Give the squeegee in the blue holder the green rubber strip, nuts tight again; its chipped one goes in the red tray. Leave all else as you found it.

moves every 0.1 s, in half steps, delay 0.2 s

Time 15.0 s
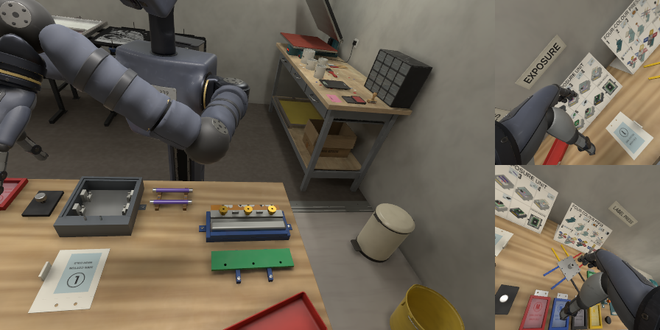C537 R333574369500600500487500401096t515488623i521606624m504606625r487607622l472604602e305576452 L424571321500600500513500599096t515512623i521394624m504394625r487393622l472396602e490568356

B500500587
B499500586
B499500586
B499501585
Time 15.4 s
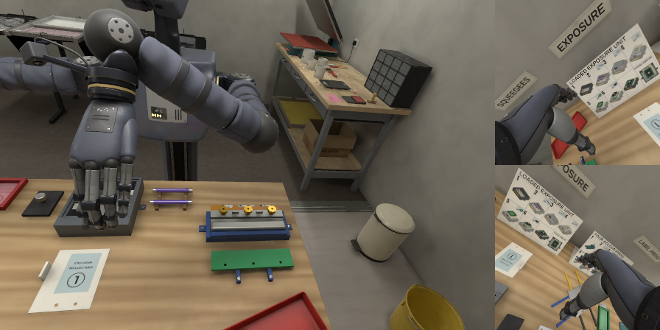C537 R365574340500600500515500401096t515488623i521606624m504606625r487607622l472604602e316576408 L466571320500600500484500599096t515512623i521394624m504394625r487393622l472396602e522568375

B500501584
B500501581
B499501578
B499501574
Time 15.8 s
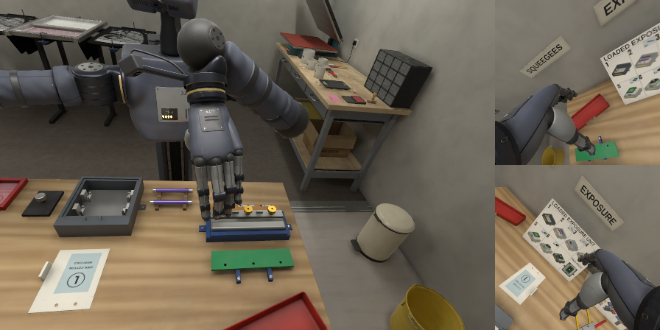C537 R393574325500600500537500407096t515488623i521606624m504606625r487607622l472604602e329576385 L497571328500600500463500593096t515512623i521394624m504394625r487393622l472396602e538568391

B499501571
B500501567
B499501562
L499502499 B499501556
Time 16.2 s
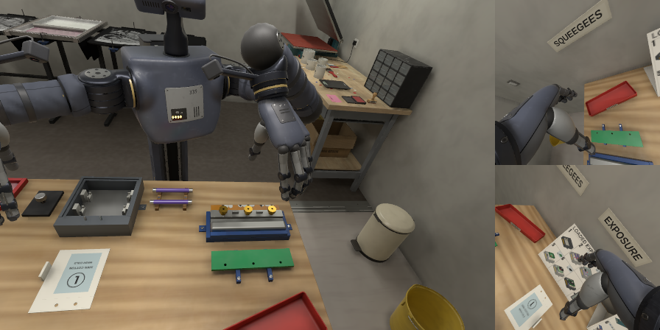C537 R424574317500600500556500417096t515488623i521606624m504606625r487607622l472604602e349576361 L525571342500600500444500583096t515512623i521394624m504394625r487393622l472396602e551568413

B499501550
R496500502 B500501544
B500501538
B499501531
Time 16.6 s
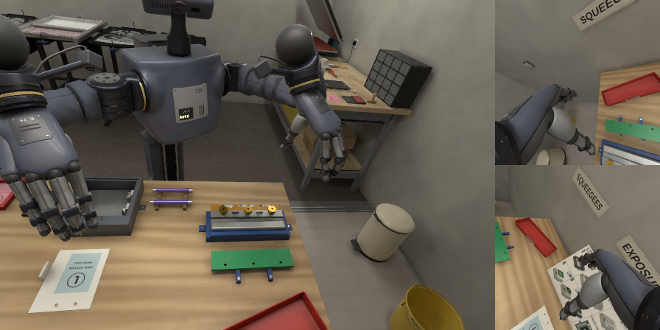C537 R451574316500600500570500428096t515488623i521606624m504606625r487607622l472604602e372576343 L545571358500600500430500572096t515512623i521394624m504394625r487393622l472396602e559568435

B499501524
R496502502 L497500500 B499501518
R494502500 L496500499 B500501511
hold
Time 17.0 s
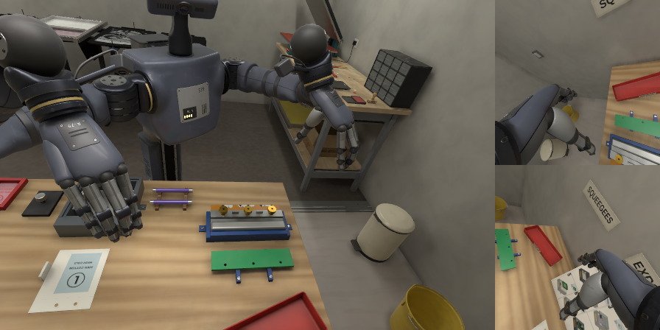C537 R461574316500600500574500433096t515488623i521606624m504606625r487607622l472604602e380576339 L553571365500600500425500567096t515512623i521394624m504394625r487393622l472396602e561568442

hold
R500502500
hold
hold
